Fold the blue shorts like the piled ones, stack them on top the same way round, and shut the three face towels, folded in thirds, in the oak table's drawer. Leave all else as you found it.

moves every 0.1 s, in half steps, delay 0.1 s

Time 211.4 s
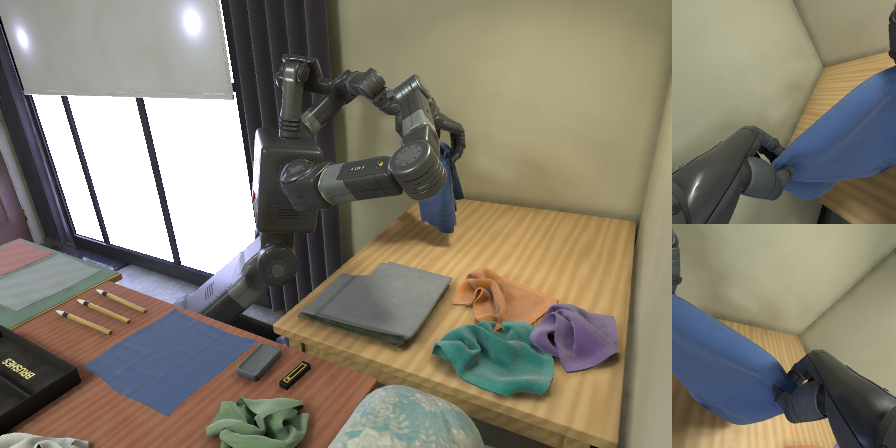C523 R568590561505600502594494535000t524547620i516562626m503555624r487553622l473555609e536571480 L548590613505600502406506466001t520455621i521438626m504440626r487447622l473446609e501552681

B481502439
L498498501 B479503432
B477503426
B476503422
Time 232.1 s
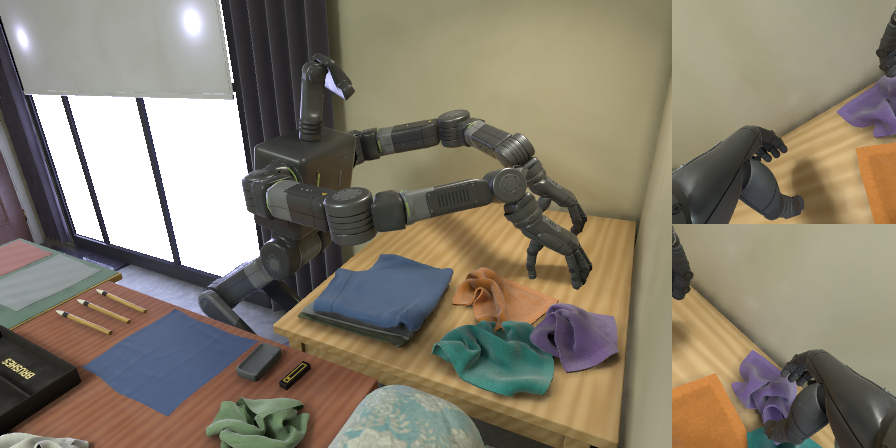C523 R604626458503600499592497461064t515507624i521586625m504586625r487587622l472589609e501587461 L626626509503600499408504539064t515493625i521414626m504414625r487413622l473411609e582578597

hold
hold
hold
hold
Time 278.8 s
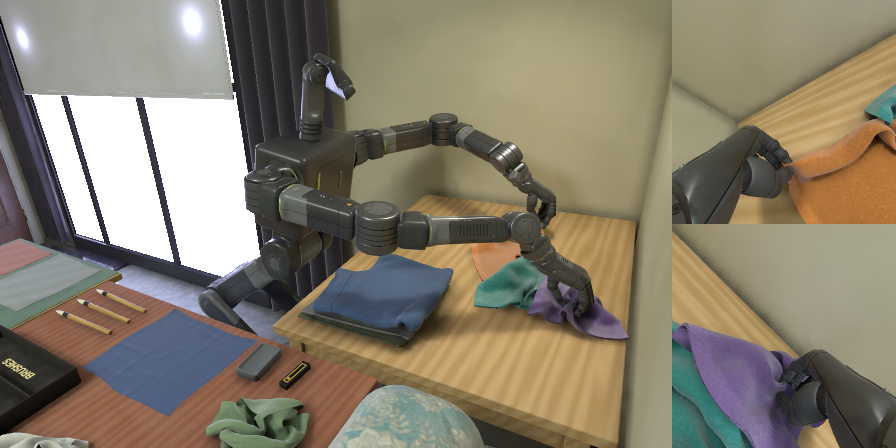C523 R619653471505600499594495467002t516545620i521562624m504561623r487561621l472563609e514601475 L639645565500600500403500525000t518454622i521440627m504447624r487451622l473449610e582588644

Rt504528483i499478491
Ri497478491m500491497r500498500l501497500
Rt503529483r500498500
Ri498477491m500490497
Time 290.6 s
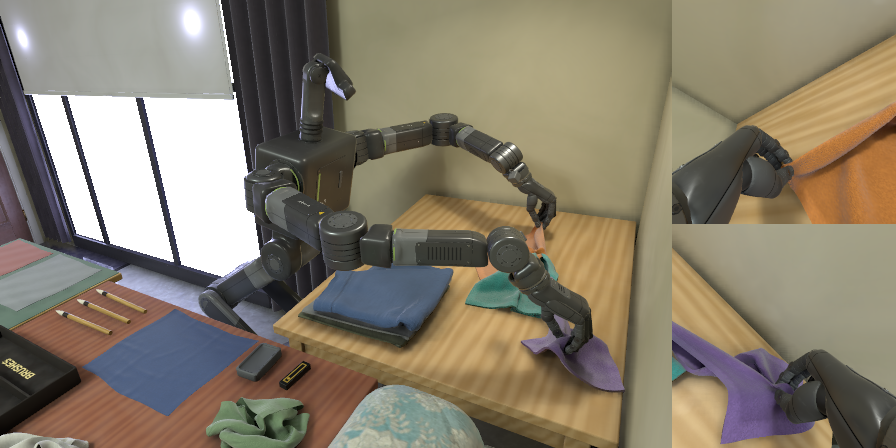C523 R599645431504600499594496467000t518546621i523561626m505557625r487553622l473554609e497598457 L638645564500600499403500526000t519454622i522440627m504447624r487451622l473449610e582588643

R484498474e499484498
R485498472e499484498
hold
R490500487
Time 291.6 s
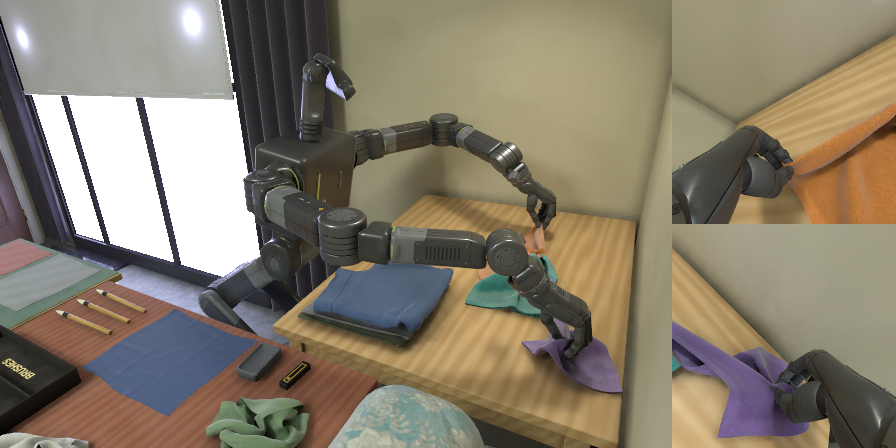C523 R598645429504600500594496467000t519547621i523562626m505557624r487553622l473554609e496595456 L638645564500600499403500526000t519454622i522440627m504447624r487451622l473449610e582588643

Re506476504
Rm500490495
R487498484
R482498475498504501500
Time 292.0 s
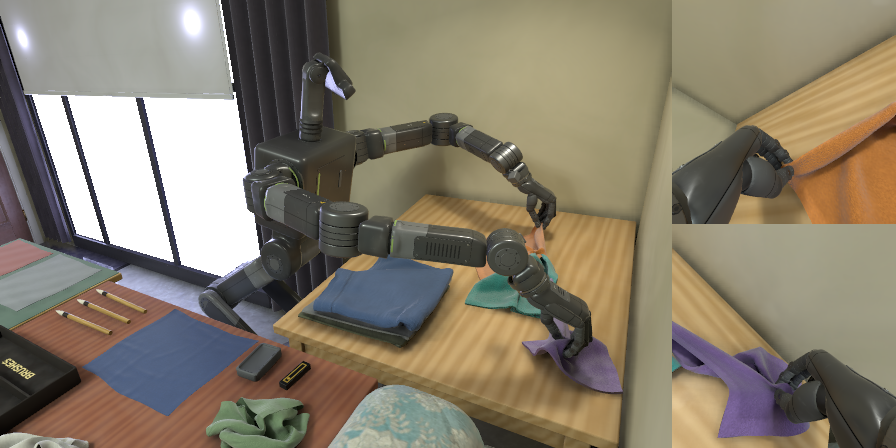C523 R598645429504600500594496467000t519547621i523562626m504556624r487553622l473554609e497592457 L638645564500600499403500526000t519454622i522440627m504447624r487451622l473449610e582588643

R480496471i497472488
hold
hold
R490498485496502500500t501530481i499470487r500499500
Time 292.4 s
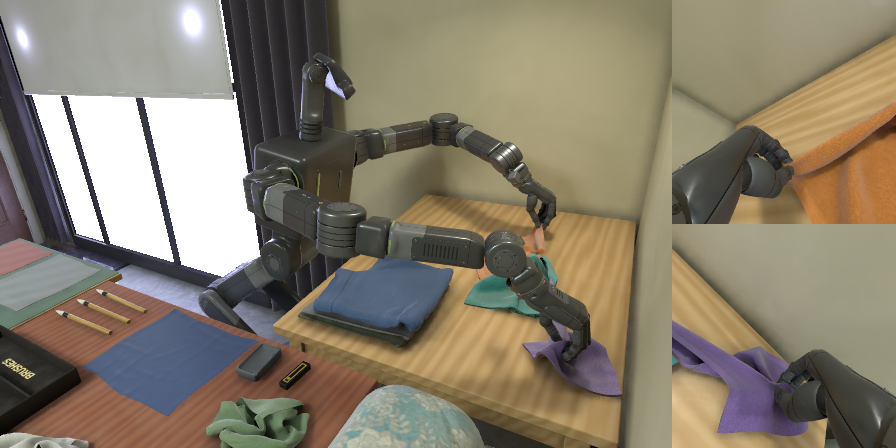C523 R596645427504600500594496467000t521549620i520563627m504554624r487553622l473554609e496591456 L638645563500600499403500526000t519454622i522440627m504447624r487451622l473449610e582588643

Rm501492496l500499500
hold
hold
hold
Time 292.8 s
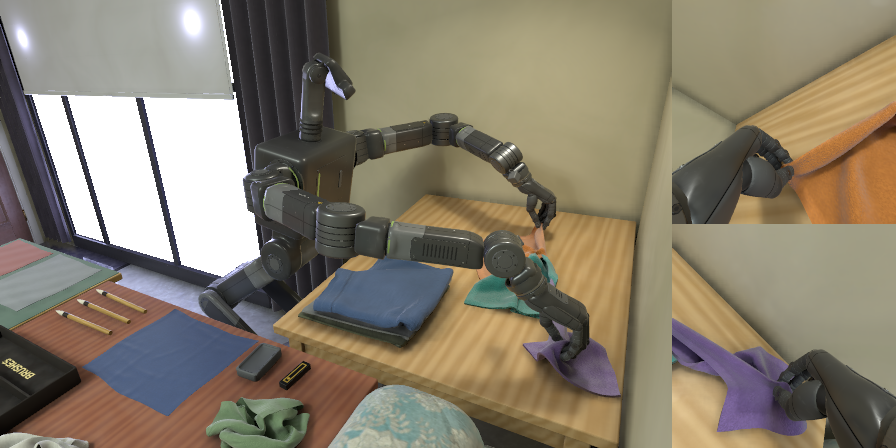C523 R596645427505600499594495467000t523549620i522563627m505552622r487552622l473553609e495591455 L638645563500600499403500526000t519454622i522440627m504447624r487451622l473449610e582588643

hold
R488498485
R482498486501504502500
R473498485
R466498485498506501500
R462498485497508499500
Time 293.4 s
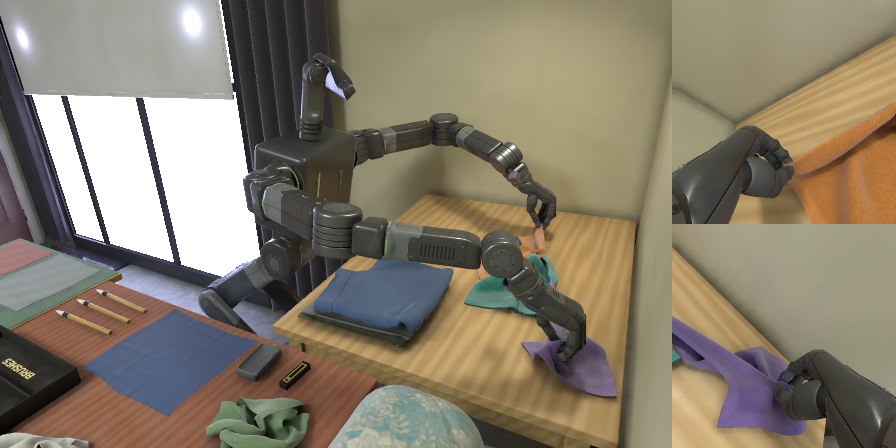C523 R594645427504600500594496466000t523549620i522563627m505551622r487552622l473553609e494591454 L638645563500600499403500526000t519454622i522440627m504447624r487451622l473449610e582588643

R461498487497508499500
R461498487498508501500
R463500487498508501500
R466498485498508501500
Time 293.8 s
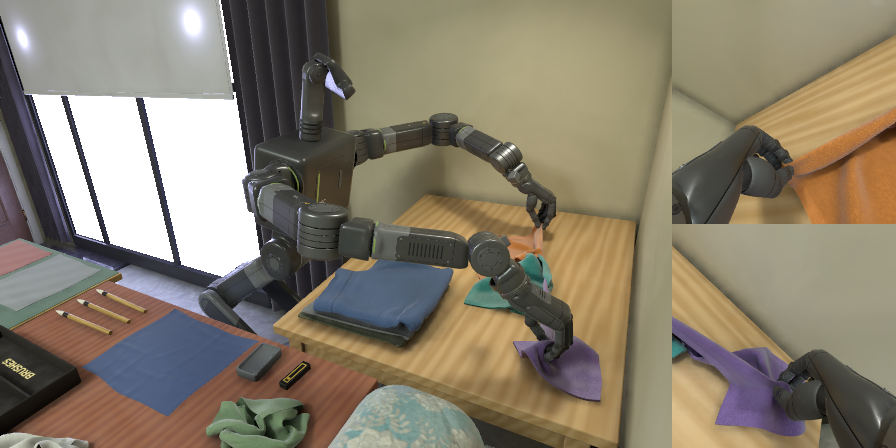C523 R589645428505600499593495463000t524550620i522564627m505551622r487552622l473553609e487589450 L638645563500600499404500526000t519454622i522440627m504447624r487451622l473449610e582588643

R470500484t498529481
R476498483
hold
hold
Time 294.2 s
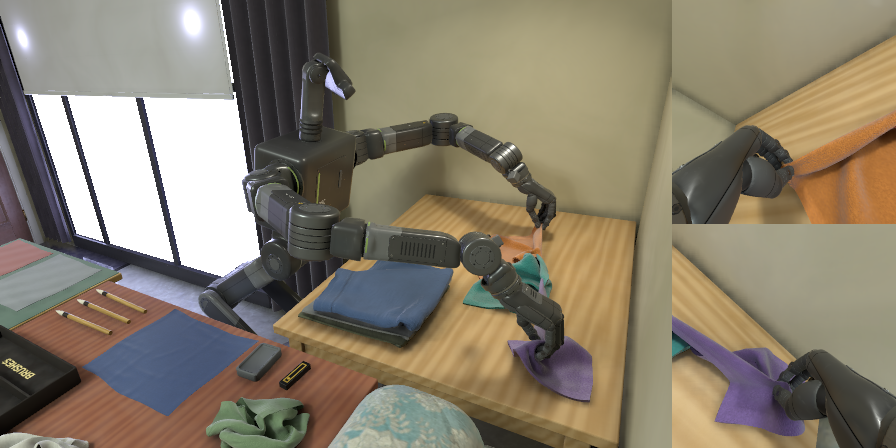C523 R586645428506600499592495462000t524550620i523564627m505551622r487552622l473553609e483588448 L638645563500600499404500526000t519454622i522440627m504447624r487451622l473449610e582588643

R489500483
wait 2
R484500481496506501500
R478500481
R470498479498506501500
R467498481498506501500
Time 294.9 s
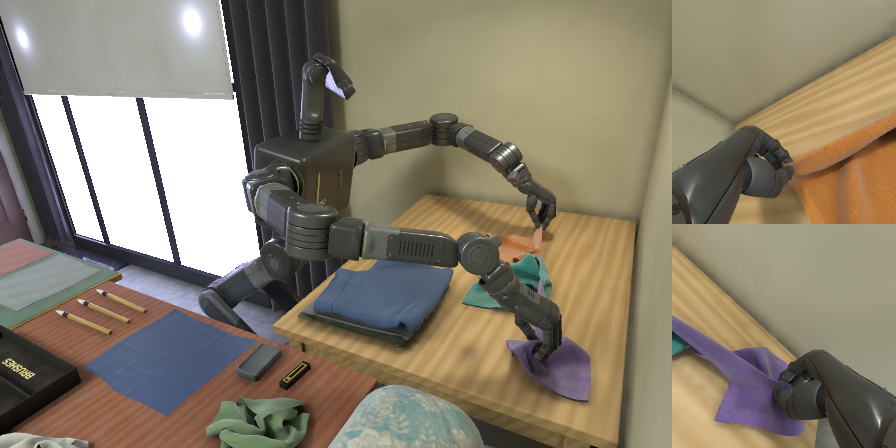C523 R584645428505600499592494461000t524550620i523564627m505550622r487552622l473553609e482588448 L638645563500600499404500526000t519454622i522441627m504447624r487451622l473449610e582588643

R462498480498508501500
R462500478r500499500e477488490
R466500479499508503500e480490493
R472500477
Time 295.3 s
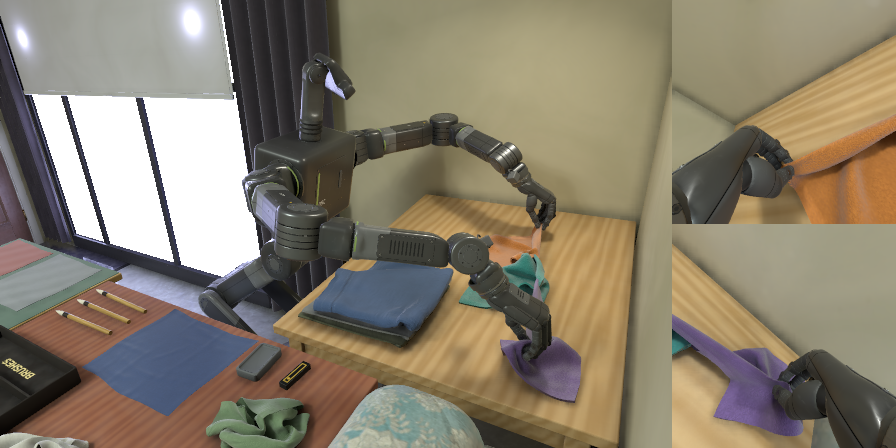C523 R580645428506600499591494460000t525550620i523564627m505550622r487551622l473553609e477587446 L637645562500600499404500527000t519454622i522441627m504447624r487451622l473449610e582588643

R479500478
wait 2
R485498478
hold
R481500478496506501500
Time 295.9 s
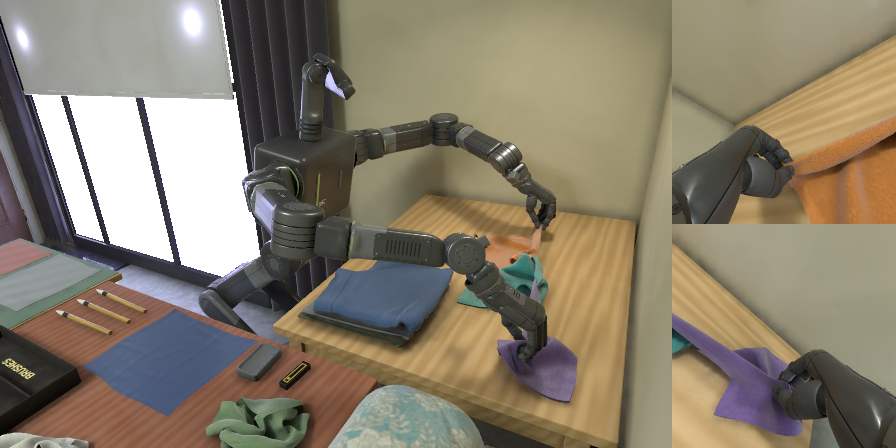C523 R578645428505600499591495459000t525551620i523564627m505549621r487551622l473553609e475586445 L637645562500600499404500527000t520454622i522441627m504447624r487451622l473449610e582588643

R473500476
R466500473496508501500
R463500471
R461500472499510503500
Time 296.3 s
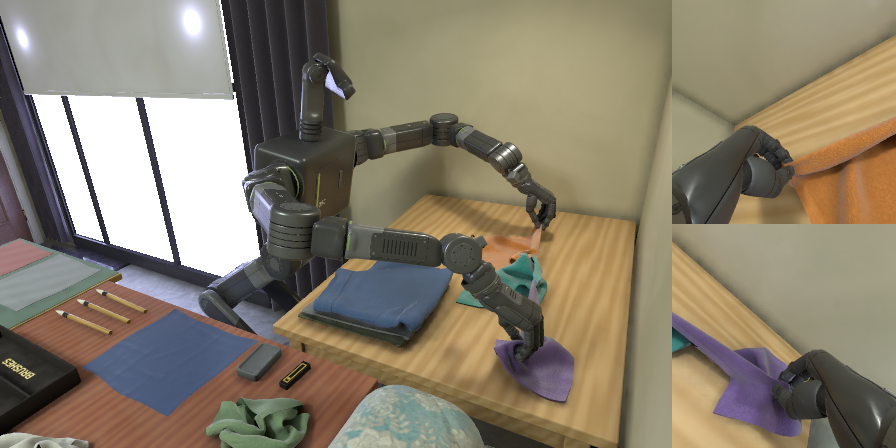C523 R577645428506600499591494458000t526551620i523564627m505549621r487551622l473553609e473586445 L637645562500600498404500527000t520454622i523441627m504447624r487451622l473449610e582588643

R463500471
R468500472
R474500472496508501500
hold
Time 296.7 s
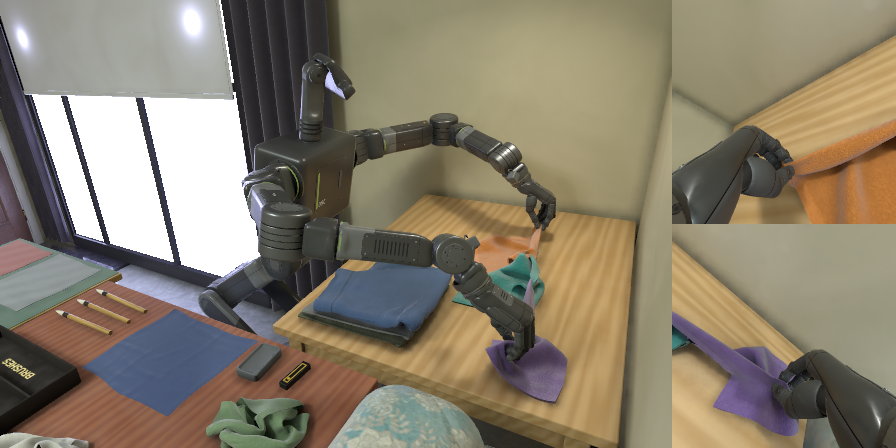C523 R572645427505600499590495457000t529552619i523564627m505548621r487551622l473553609e469585443 L637645562500600498404500527000t520454622i523441627m504447624r487451622l473449610e582588643

R484500474i497468486
Rm500499500
hold
Rt487521486
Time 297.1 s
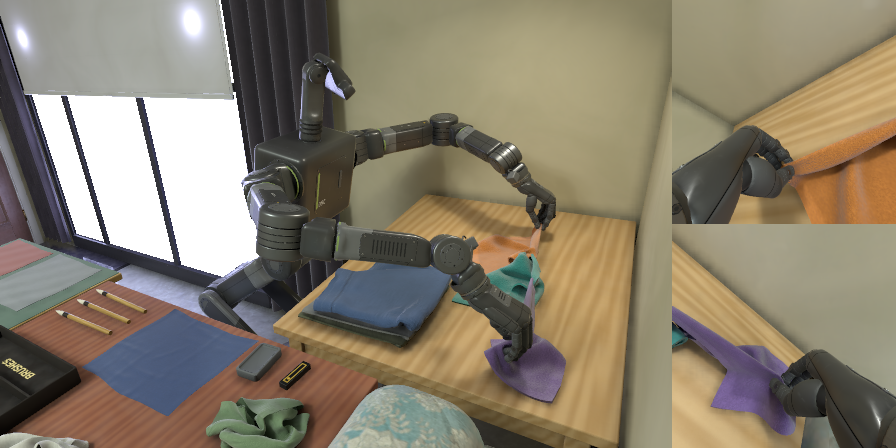C523 R572645427506600499590494456000t536557616i520558625m505547620r487551622l473553609e469585443 L637645562500600498404500527000t520454622i523441627m504447624r487451622l473449610e582588643

Rt486520487i500477489
R482500477l500499500
R475500473
R467498470499508503500
R462498468499510503500
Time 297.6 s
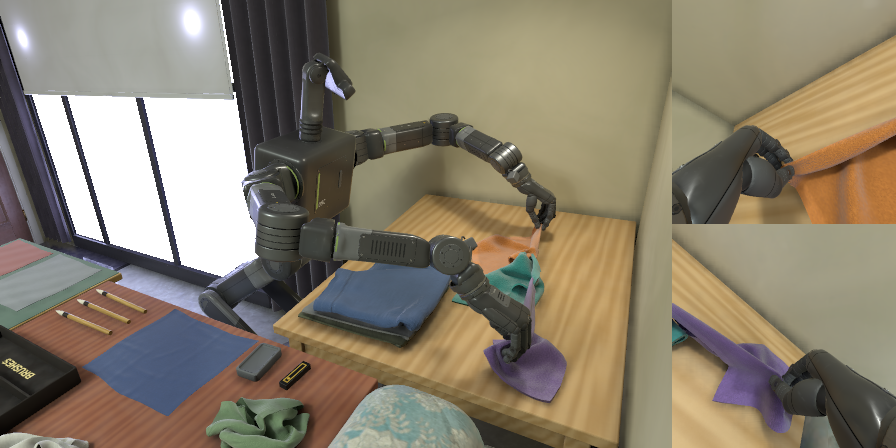C523 R571645426505600498590494456000t538558615i520555624m505546620r487551622l472553609e467585443 L637645562500600498404500527000t520454622i523441627m504447624r487451622l473449610e582588643

R462498468
R469500469
hold
hold
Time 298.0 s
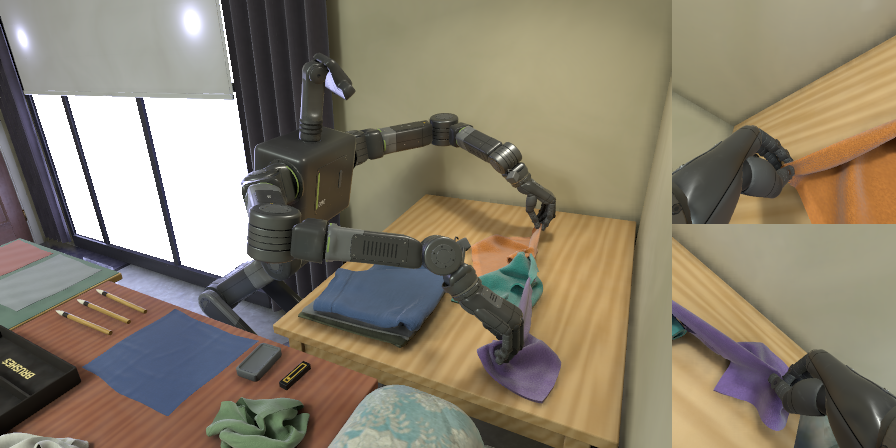C523 R567645426505600498590495456000t540559614i520552624m505546620r487551622l472552609e465585442 L637644561500600498404500527000t520454622i523441627m504447625r487451622l473449610e582588643

Ri499482491
Rt482517490
hold
Rm500499500
hold
R483500472
R475500469498510501500t481518490
R467500466
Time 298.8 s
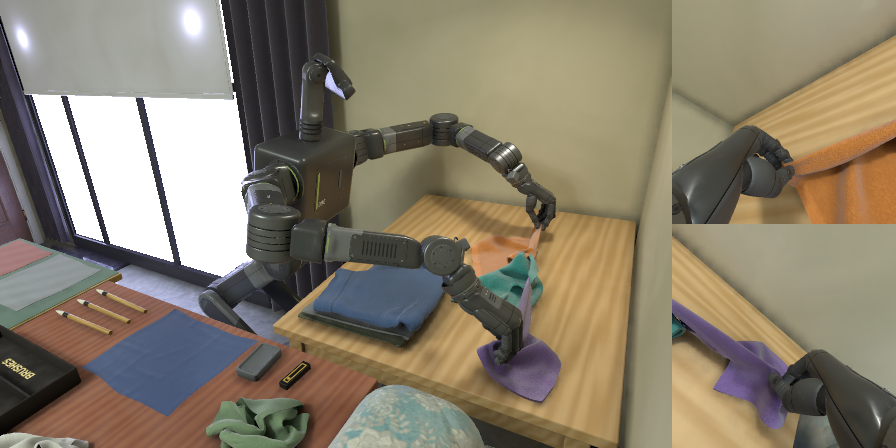C523 R567645425505600498590495456000t542560614i521551623m505545620r487551622l473552609e464585442 L637645561500600498404500527000t520454622i523441627m504447625r487451622l473449610e582588643

R461500461500512500500t481518489i498482491
R461500461t480518489r500499500l500499500
R469502465
R478502470499510503500i499488494m500499500
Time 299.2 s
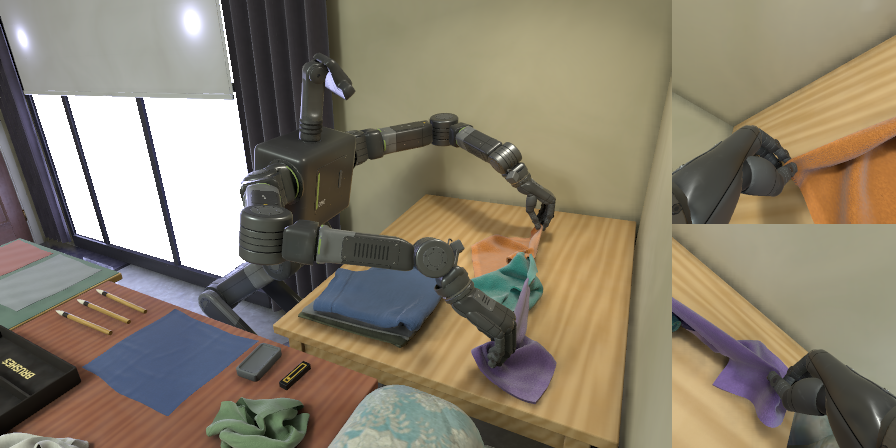C523 R563645423505600498589494455000t543562612i520543620m505545620r487550622l472552609e461585441 L637644561500600498404500528000t526453621i522440627m505455621r487451622l473449610e582588643

Rt480516491 Lm500502499
hold
Rt484510494r500499500
R499496503t487507497 Li499530486
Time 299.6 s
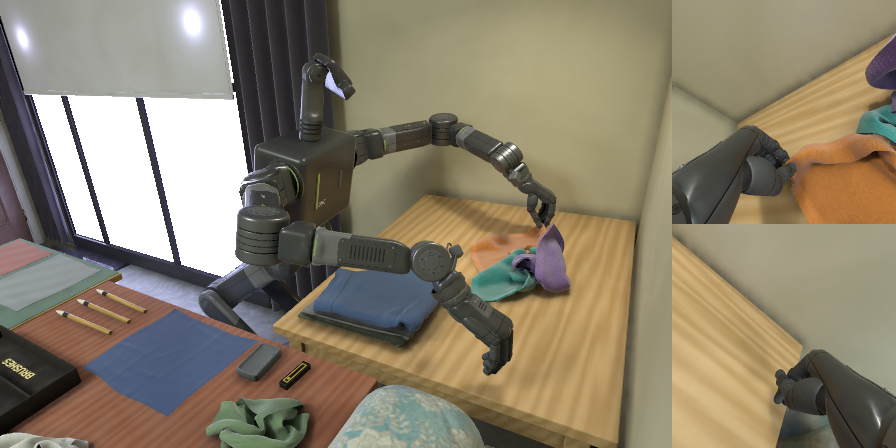C523 R561645420504600497587495451000t534569609i520539618m505545620r487550622l472552609e460585441 L639645565500600500403500525000t524452621i520440627m505455620r487451622l473449610e581588644

hold
Rt487507496r500502500l500501500
Rt487508495
Ri500492496l500501500
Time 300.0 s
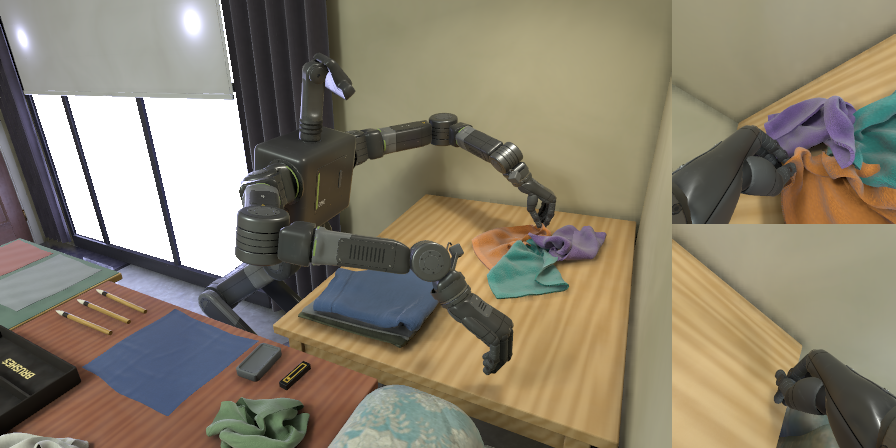C523 R561645420504600498587495451000t534569610i520540619m505545620r487550621l473552609e460585441 L639645565500600500403500525000t524452621i520440627m505455620r487451622l473449610e582588644

Rt487506496i500494497
Rt487499500i500498499m500502501
Rt486492504i500501502m500504502
Rt485486507i500506504m500505503
Rt485480511i500510505m499506503
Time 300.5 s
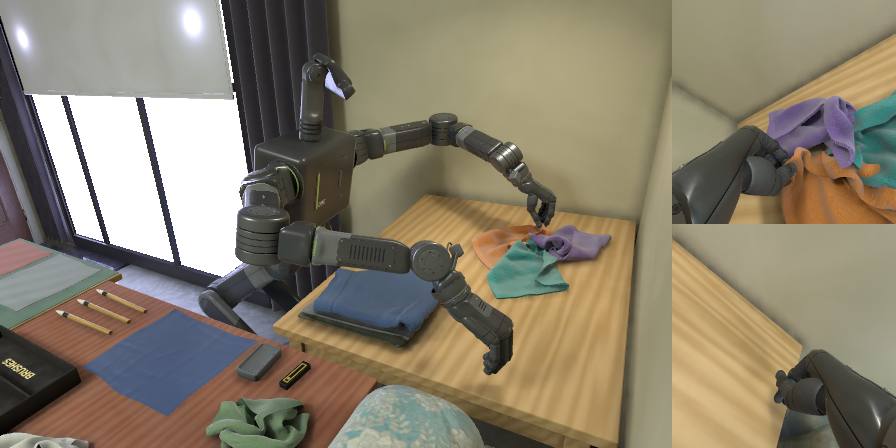C523 R561645420504600498587495451000t533566610i519541621m505547622r487551622l473553609e460585441 L639645565500600500403500525000t524452621i520440627m505455620r487451622l473449610e582588644

Rt485477512i500512504m499506503
Ri499511504
Rt490479512i498511503
R501490508t491479511i498512503m500501500r500501500l500501500 Lt497473483i499526488m500499500r500499500l499499500
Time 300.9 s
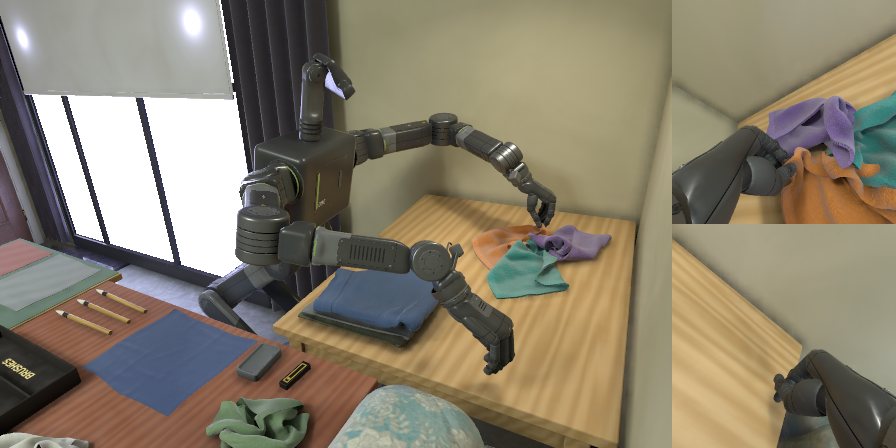C523 R561645420504600498587495451000t532561614i519543622m504554625r487551622l473553609e460585441 L638645565500600500403500525000t524452621i520440627m505455620r487451622l473449610e582588644

R505478519t492480509i498512502r500502500l500503500 L498496501t494487494i500518494m500496503r500497500l499497500
R515464537t494480505i499513501m500506500r500509500l500507500 L498494501t491509502i500504498m499487505r500489500l499491500
R520456552t492481503i500514501m500509500r500512500l500511500 L499490503t490517503i499497499m499487504l500488500
R523456564500498500500t494491501i500507501m500506501r500508500l500507500 L499488503t488516503i500501498m499487503r500492500l500495499
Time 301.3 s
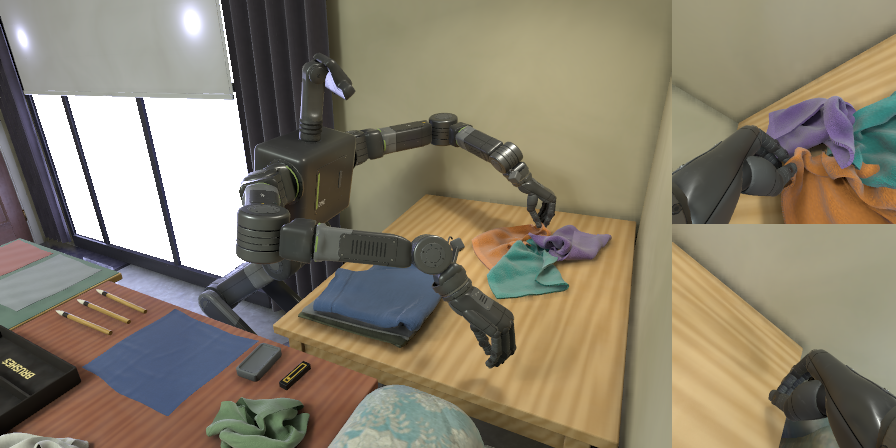C523 R562642423504600498587495451002t524539624i517556624m504556625r487554621l473556609e461584441 L638645565500600500403500525000t525454622i521439627m504450623r487447622l472445610e582588644

R523460570500496500500t495495500i501505501m500504501r500505500l500506500 L499484503t492514501i500497499m500490501r500495500l500496500
R520464574t497496499i501503500m500504500r500505500l500506500e527478509 L496480501t498505500m500495500r500496500l500496500
R518468579500496500500t498495499i502506500m500506499r500506500l500507500e525476510 L496476501t501503500i500495500m500496499r500495500l500494500
R514472580i502504500e528478511 L494474502t502502500i500495500m500497499r500495500l500493500
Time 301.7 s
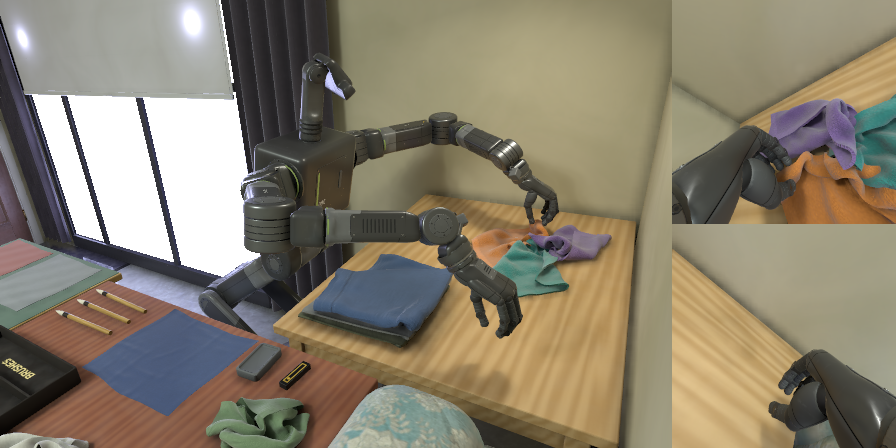C523 R567635436504600498588495452021t518528625i518565625m504564626r487564621l473566609e464580443 L638642565500600500403500525020t512472624i521438625m504436626r487437622l472437609e581587644

R514472580501496502500t498497500i502504500m500504500r500504500l500503500e530480512 L494472502t502504500i500494500m500495500r500494500l500494500
R514472580501496502500t499495500i501504500m500505500r500505500l500505500e531478514 L494472502t501505500i500495500m500495500r500495500l500494500
R514472580t499494500i501505500m500506500r500506500l500506500 L494470502t501507500i500493500m500493500r500493500l500493500
R514470580500498500500l500505500 L494466502t500506500l500494500
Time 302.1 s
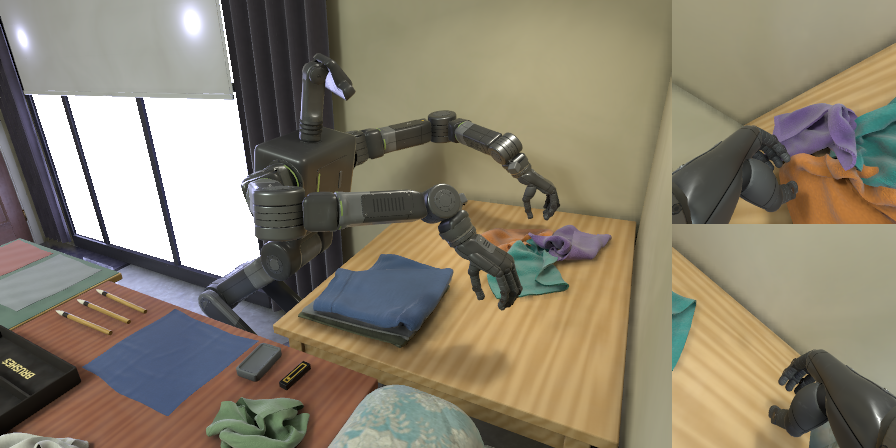C523 R571629453503600498589496455034t516522624i520572625m504571625r487572622l473573609e471575446 L638637565500600500403500525031t515476624i521430625m504430625r487430622l472428609e581585645

R513472578503498501500t499498500 L491468504
R513470578 L491466504500498500500
R513470578 L490464502
R512470579501500502500 L487458501500498500500
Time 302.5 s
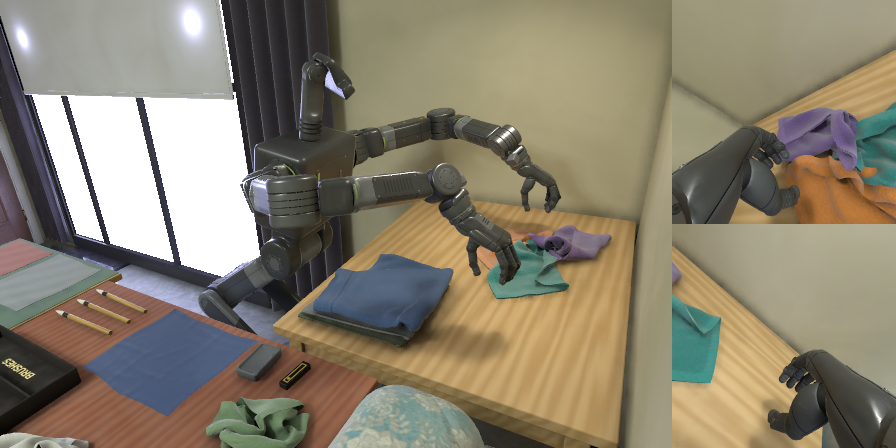C523 R574625466503600499589497455040t515519624i521574625m504574625r487575622l473577609e476572448 L637632566500600500403500525040t515481624i521426625m504426625r487426622l472423609e580583645

R511470577 L485456499e497478499
R511470577501500502500 L481456501500498500500
R512470579e542472535 L480454499500498500500
R512470579501500502500e543468539 L478450500
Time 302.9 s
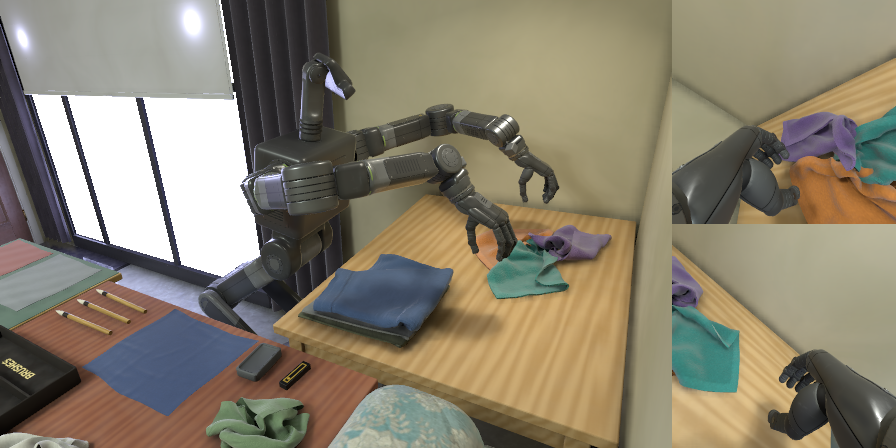C523 R576619481502600499589498455040t515519624i521574625m504574625r487575622l473577609e484568453 L634624566500600500403500523040t515481624i521426625m504426625r487425622l472423609e580580646

R509470578 L478448500500498500500
R508472570501500502500 L480450497500498500500
R505478556 L482462498
R503486535 L489474498
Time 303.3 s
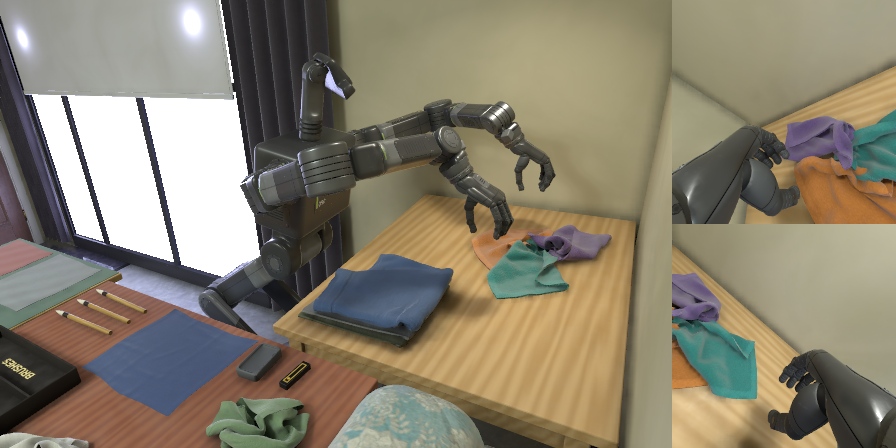C523 R579613498501600499589499455040t515519624i521574625m504574625r487575622l473577609e493561462 L630614566500600500402500522040t515481624i521426625m504426625r487425622l472423609e579576646

R499492515 L493486498
hold
R497496499
hold
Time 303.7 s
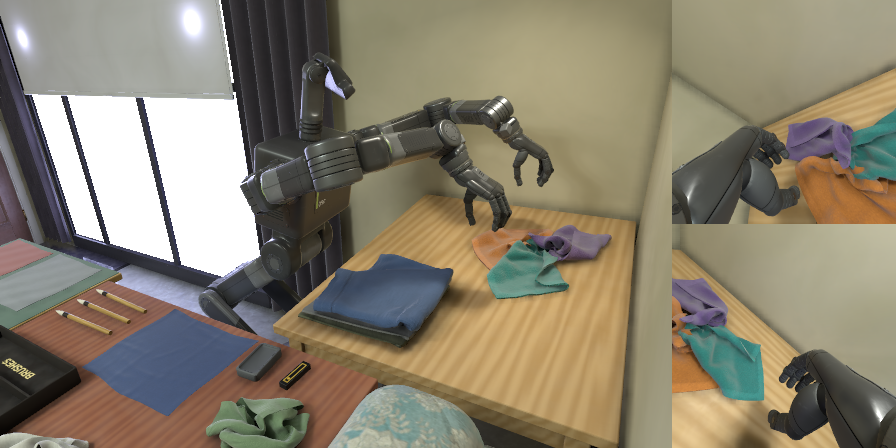C523 R579612501500600499589499455040t515519624i521574625m504574625r487575622l473577609e494561463 L630612566500600500402500522040t515481624i521426625m504426625r487425622l472423609e579575646

L502498499t500498500i500499500l500501500
L519504499t500499500i500500501
L540512497500502500500i500499500r500501500
L563524497499506498500t500495499i500502500m500501500l500501500
